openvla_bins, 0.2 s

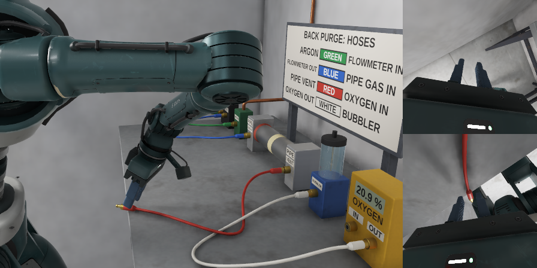R -156 146 870, -41 83 38, -28 28 -92, 29. L -671 -152 1394, 19 75 63, 89 14 -43, 28. Base. Camera 1288, 0 -95 -31

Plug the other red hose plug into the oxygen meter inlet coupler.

125 136 132 128 129 129 66 128 128 128 128 128 128 64 128 128 128
